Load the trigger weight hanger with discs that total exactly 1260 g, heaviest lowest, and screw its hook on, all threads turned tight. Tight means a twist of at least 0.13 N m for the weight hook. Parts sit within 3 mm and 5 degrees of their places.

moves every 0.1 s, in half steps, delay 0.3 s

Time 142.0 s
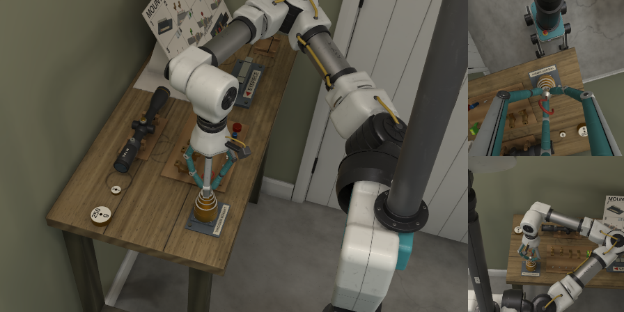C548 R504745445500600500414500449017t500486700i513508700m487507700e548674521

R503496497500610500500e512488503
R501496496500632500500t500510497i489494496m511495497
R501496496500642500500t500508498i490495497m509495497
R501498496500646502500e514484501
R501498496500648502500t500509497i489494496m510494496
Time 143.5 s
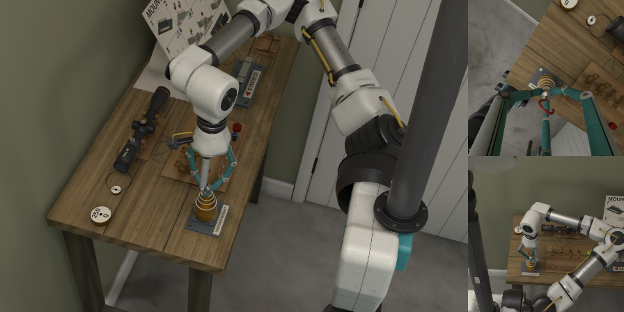C548 R504745444500600500538500593015t500487699i513507699m489507699e550665519

R502496499500648500500t500508497i489494496m510495496e516474496
R502496499500648500500t500510497i488493496m512494496
R502498499500648500500i486493494m513494495
R502498499500648500500t500511496i485492494m514493495e512474493
R502498499500648500500m513493495
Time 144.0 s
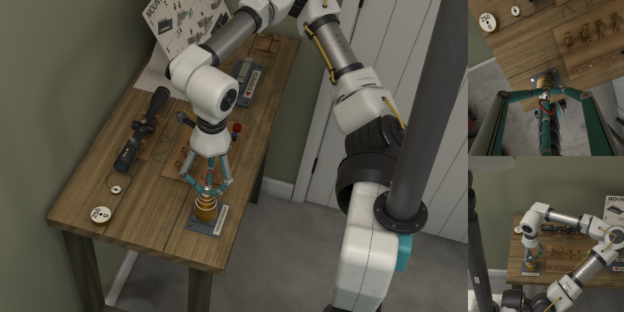C548 R504745444500600500598500517014t500487699i513507699m489507699e552660518

R502496499500648500500
R503496497500648500500i486493495e513472491
R503496497500648500500
R503496497500648500500
R503496497500648500500e512470486
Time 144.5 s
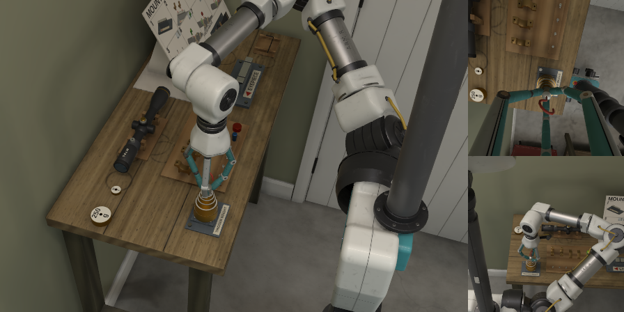C548 R504746445500600500567500426014t500487699i512507699m489507699e553654516

R503496497500648500500
R503496497500640500500e513464483
R503498497500602500500
R503496497500560500500
Rt500510497m512495495
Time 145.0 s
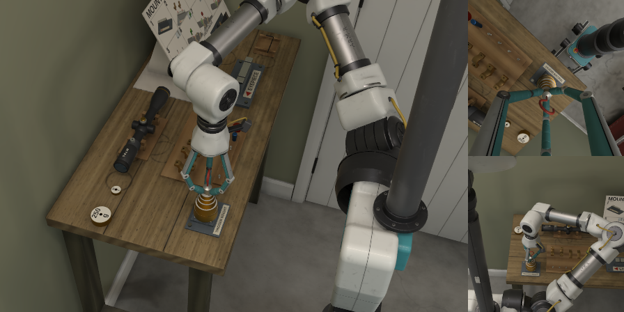C548 R504746445500600500474500403014t500487699i512507699m489507699e555647513

Rt500511497i485492494m514494495
hold
hold
R501498496500498500500t500508497i489494496m510495496
R501498496500494500500t500503499i496498499m504498499
